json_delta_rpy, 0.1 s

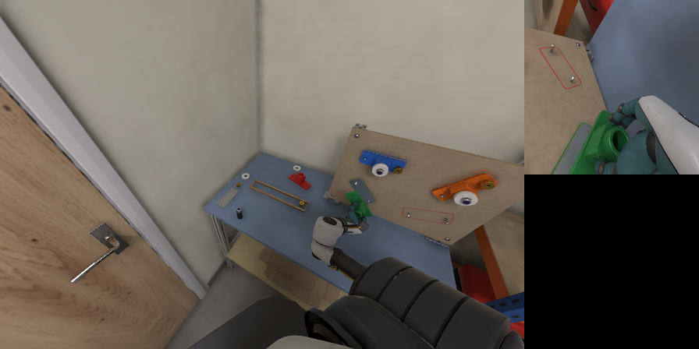R 237 -584 972, 49 -87 0, -62 -34 -71, 40, tips 15 19 124, 23 74 125, 5 73 125, -10 43 56, -22 42 51. Base. Head -30 42. Camera 63 -47 1544, 64 -37 -67, -50 -87 0

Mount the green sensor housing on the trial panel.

{"arm": {"position": {"x": 5.4, "y": -9.9, "z": 0.4}, "rotation": {"roll": -0.1, "pitch": -0.2, "yaw": -0.3}, "grip": 0.26}}
